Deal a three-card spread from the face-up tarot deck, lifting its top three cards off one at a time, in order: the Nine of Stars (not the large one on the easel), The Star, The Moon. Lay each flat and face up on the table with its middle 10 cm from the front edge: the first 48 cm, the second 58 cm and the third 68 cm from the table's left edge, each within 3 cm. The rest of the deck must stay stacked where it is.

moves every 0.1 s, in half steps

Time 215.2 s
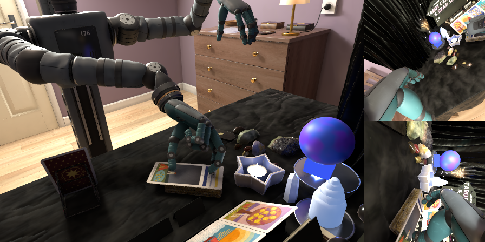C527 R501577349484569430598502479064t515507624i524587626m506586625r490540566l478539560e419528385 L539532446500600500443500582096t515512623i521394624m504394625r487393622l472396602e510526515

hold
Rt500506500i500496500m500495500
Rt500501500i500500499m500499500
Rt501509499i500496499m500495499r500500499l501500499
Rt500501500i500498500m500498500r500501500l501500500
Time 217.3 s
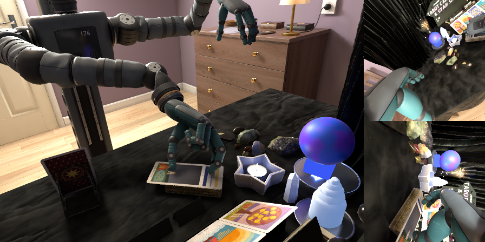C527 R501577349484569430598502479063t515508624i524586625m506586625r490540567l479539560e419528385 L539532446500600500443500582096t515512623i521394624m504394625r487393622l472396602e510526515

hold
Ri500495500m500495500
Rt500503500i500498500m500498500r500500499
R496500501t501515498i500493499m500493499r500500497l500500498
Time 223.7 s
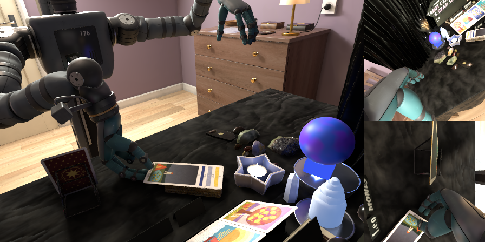C527 R476580353577562485439579512015t515531624i523562626m506562626r490540566l478539560e395550376 L539532446500600500443500582096t515512623i521394624m504394625r487393622l472396602e510526515

R513498497
R512500498
hold
R500498500
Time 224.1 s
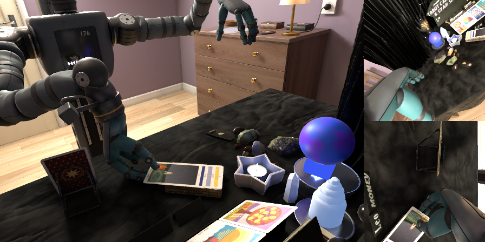C527 R479580353577562485439579512015t515531624i523562626m506562626r490540566l478539560e398549377 L539532446500600500443500582096t515512623i521394624m504394625r487393622l472396602e510526515

hold
Rt500505500i500495500m500494500
hold
Ri500494499m500494499
Rt500504500i500494499m500494499
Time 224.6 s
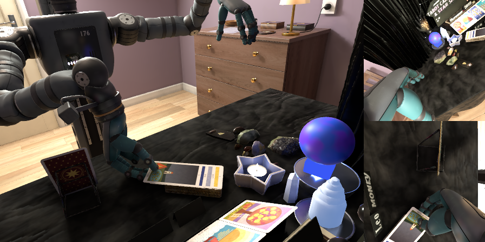C527 R479580353577562485439579512005t515536624i523557625m506556625r490540566l478539560e398549377 L539532446500600500443500582096t515512623i521394624m504394625r487393622l472396602e510526515

Rt500504500i500495500m500495500
Rt500504500i500496500m500496500
Rt500502499i500500499m500500499
Rt501504498m500499498r500500498l501500498
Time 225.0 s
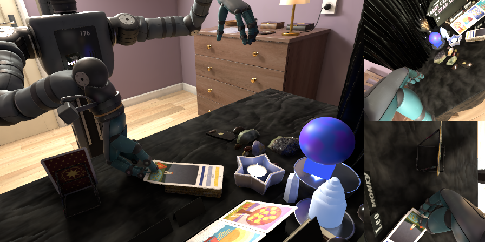C527 R479580353577562485439579512000t515538625i524553625m507552625r490540566l478539560e398549377 L539532446500600500443500582096t515512623i521394624m504394625r487393622l472396602e510526515

Rt501505498i500499499m500497499r500500497
Rt500504499i500497500r500500497l501500497
Rm499497499r500500497
hold
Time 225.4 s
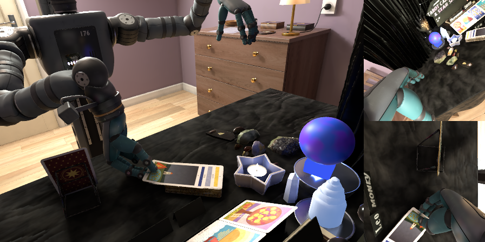C527 R479580353577562485439579512000t515539624i524553625m507552625r490540563l479539557e398549377 L539532446500600500443500582096t515512623i521394624m504394625r487393622l472396602e510526515

Rr500501498l500501499
R496496501499502498500
R491486502498502494500
R491474502499500490500
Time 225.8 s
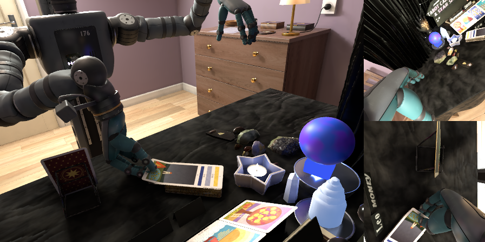C527 R478579353578560484441580511000t515539624i524552625m506552625r490541561l479540555e397549376 L539532446500600500443500582096t515512623i521394624m504394625r487393622l472396602e510526515

R496464501500498487500
R503458500497500487500
R514454498497500487500
R519450497498500488500
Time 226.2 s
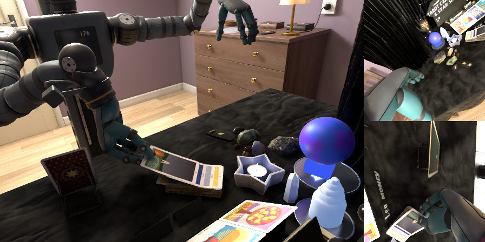C527 R480570352584552483449585510000t515539624i524552625m506552625r490541561l479540555e395548375 L539532446500600500443500582096t515512623i521394624m504394625r487393622l472396602e510526515

R514450498
R507454499
R500474500
hold
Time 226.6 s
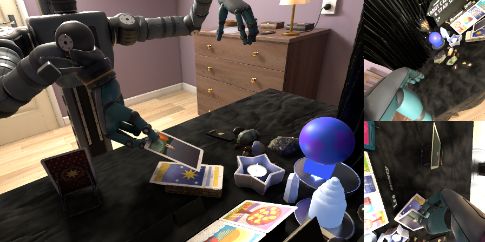C527 R482561352585550483451586510000t515539624i524552625m506552625r490541561l479540555e398543374 L539532446500600500443500582096t515512623i521394624m504394625r487393622l472396602e510526515

hold
R502500521500508500500
R508502543500518500500
R513504562501526502500e519496507
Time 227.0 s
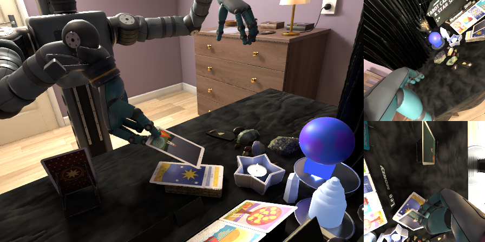C527 R483561356583550478451586513000t515539624i524552625m506552625r490541561l479540555e399544375 L539532446500600500443500582096t515512623i521394624m504394625r487393622l472396602e510526515

R517506572503530503500e526482506
R519504578503534503500e535474510
R518506580503534503500e541472515
R516506581503534503500e547470521
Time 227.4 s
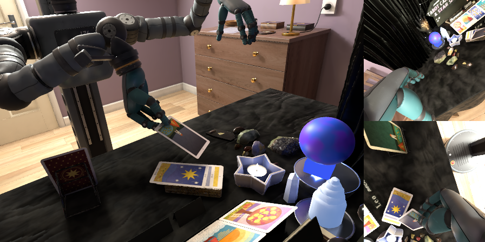C527 R487563372574553459454585526000t515539624i524552625m506552625r490541561l479540555e406539377 L539532446500600500443500582096t515512623i521394624m504394625r487393622l472396602e510526515

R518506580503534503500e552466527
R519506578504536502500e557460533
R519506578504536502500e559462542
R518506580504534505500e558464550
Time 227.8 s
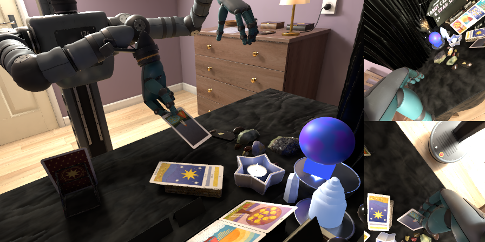C527 R491564387562555444460584537000t515539624i524552625m506552625r490541561l479540555e418531384 L539532446500600500443500582096t515512623i521394624m504394625r487393622l472396602e510526514

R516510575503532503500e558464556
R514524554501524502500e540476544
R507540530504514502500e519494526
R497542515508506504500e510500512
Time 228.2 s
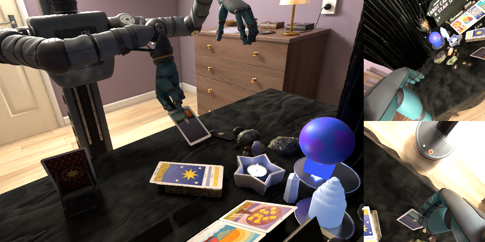C527 R495569400547557433466582546000t515539624i524552625m506552625r490541561l479540555e427526393 L539532447500600500443500582096t515512623i521394624m504394625r487393622l472396602e510526514

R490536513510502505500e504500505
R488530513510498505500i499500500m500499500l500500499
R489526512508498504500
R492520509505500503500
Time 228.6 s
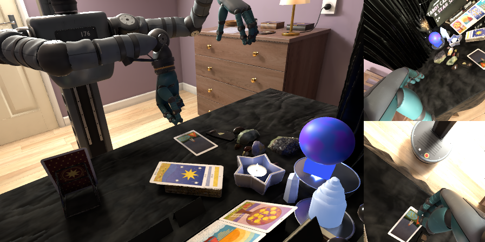C527 R493577404544563436464577552000t515541624i523552625m506551625r490541561l479540555e427527393 L539532446500600500443500582096t515512623i521394624m504394625r487393622l472396602e511527514

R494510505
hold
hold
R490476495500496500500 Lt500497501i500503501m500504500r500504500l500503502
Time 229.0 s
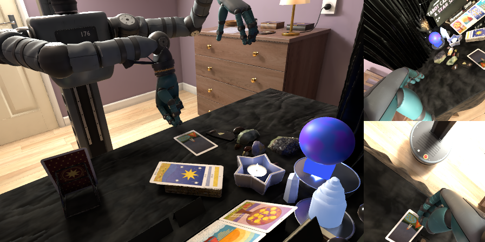C527 R493579404543564437463577553000t515541624i523552625m506551625r490541561l479540555e427528393 L539532446500600500443500582096t515512623i521394624m504394625r487393622l472396602e510527514

R484456485500490500500t500499500i501503500m500503500r500500502l500500502 Lt500491501i500509501m500509500r500510500l500507504
R474466457499480498500t500494501i501508501m500509501r500500504 Lt500488501i500511501m500512500r500512500l500509504
R466488429499470498500t500491501i501510501m500511501r500499505 L495500497t500488500i500512500m500512500r500512500l501509504
R462498415499466498500i500507500r500499503l500500502 L489506481t500489500i500511500m500512500r500512500l501508503
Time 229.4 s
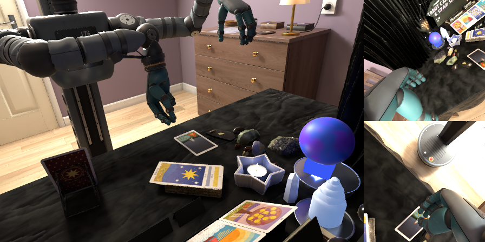C527 R488573395553564444457577546008t515535624i524559626m506559625r490540565l478540557e419525384 L539532446500600500443500582078t515499624i521407626m504407625r488407622l472405607e511527514

R463498413499464498500 L483512462501500502500t500488500i500511500m500512500r500512500l500509502
R464498415499464498500 L475520440504500502500t500487500i500511500m500512500r500512500l500512501
R464498415499464498500l500500501 L468526422505500503500t500489500i500511500m500511500r500510500l500512500
R463498416499464498500l501499502 L463530413505500503500t500491499i500505499m500502499r500505500l500505500
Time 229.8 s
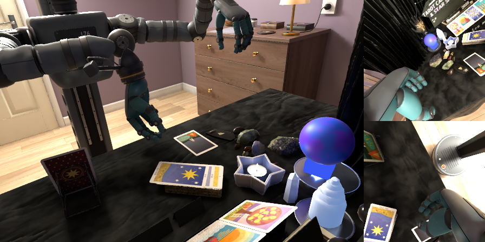C527 R481572377567563460447578533015t515532624i524562625m506562626r490540566l478540558e402526373 L534537434498600503443496582047t515484624i521422626m504422625r488422622l473420609e514532501

R463498416499466498500 L462532412505500503500t500501500i500501500m500501500e510508426
R464498415499466498500 L462532412505500503500t500499500i500502500m500502500r500502500l500501500e505506425
R467502418499466498500 L463530410503500503500t501487498i500509499m500505500l500502500e500510419
R484516440500474500500 L462532409503500503500t500499500i500502500m500501500r500501500
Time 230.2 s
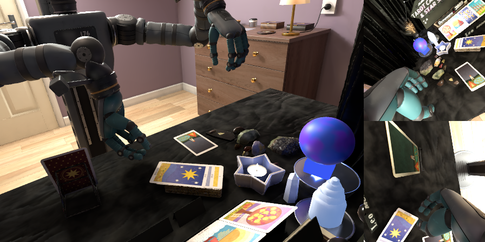C527 R474572359576561478441579517015t515532624i524562625m506562626r490540566l479539560e389526368 L526544414495600507443492582038t515479624i521427625m504425625r488425622l472422609e515534484

R500530466498486501500 L463534410505500503500t500502500m500501500
R511534485497494500500 L463538416
R512530495 L462542422503500503500
R507516499 L463552432
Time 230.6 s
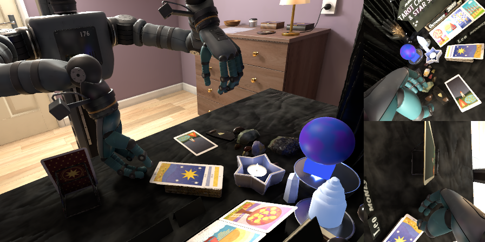C527 R476579354577561483440579513015t515532624i524562625m506562626r490540566l479539560e390530369 L518553395492599511443487581039t515480624i521426625m504426625r488425622l472423609e512537467

R500504500500500500500 L467562442500500500500
L467570455500500500500
L470574465
L473574471
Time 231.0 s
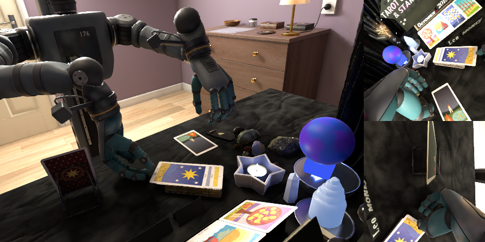C527 R476580354577562483440579513015t515532624i524562625m506562626r490540566l479539560e391530369 L511568384492599512443486581040t515481624i521426625m504426625r488425622l472423609e508543460

L476568475
L484552485
L490538495
L497528503
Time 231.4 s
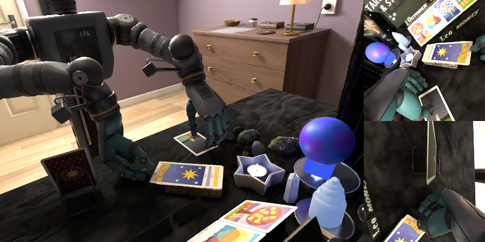C527 R476580353577562483440579513015t515532624i524562625m506562626r490540566l479539560e391530369 L508579380492599511443486581040t515481624i521426625m504426625r488425622l472423609e505549459

L500520503
L500510503
L498502501
hold
hold
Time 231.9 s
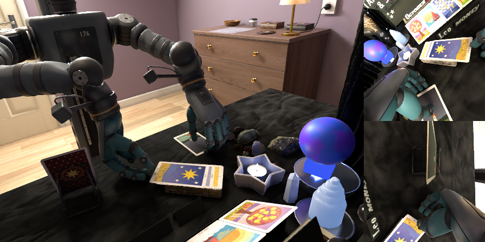C527 R476580354577562483440579513015t515532624i524562625m506562626r490540566l479539560e391530369 L508583380492599511443486581040t515481624i521426625m504426625r488425622l472423609e504550459

hold
hold
R500500503 L498498501
hold
hold
L498498501
hold
hold
L498500501
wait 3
L498502501
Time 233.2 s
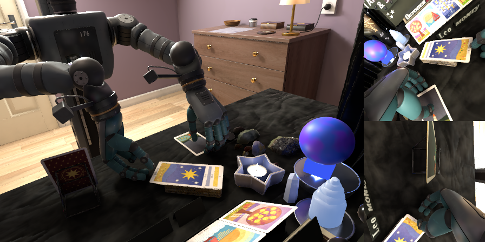C527 R476580354577562483440579513015t515532624i524562625m506562626r490540566l479539560e391530369 L508583380492599511443486581040t515481624i521426625m504426625r488425622l472423609e504550459

hold
hold
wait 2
L493500511i500499500
L489500518
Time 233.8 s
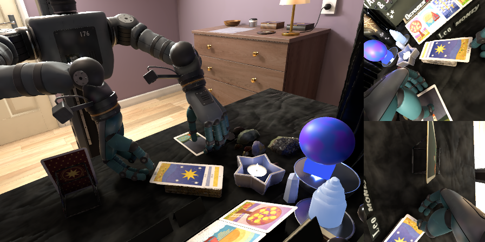C527 R476580354577562483440579513015t515532624i524562625m506562626r490540566l479539560e391530369 L508583380492599511443486581040t515481624i521426625m504426625r488425622l472423609e505551460

L486502520
L484502519
L486502520
L487502519i500501500
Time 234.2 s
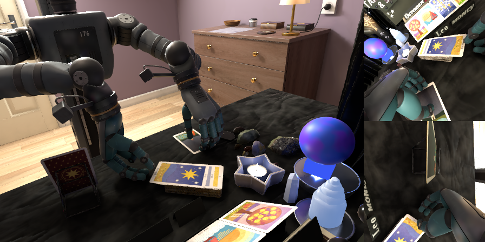C527 R476580354577562483440579513015t515532624i524562625m506562626r490540566l479539560e391530369 L505583384492599510443487581040t515481624i521425625m504426625r488425622l472423609e505552463

L487502519
L487500519
L490500513i500502500
hold
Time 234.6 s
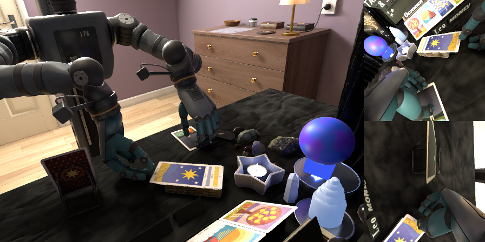C527 R476580354577562483440579513015t515532624i524562625m506562626r490540566l479539560e391530369 L503583388492599511443487581040t515481624i521425625m504426625r488425622l472423609e506553466

hold
hold
R508498501500502500500 L499480498
R518498500 L500458500
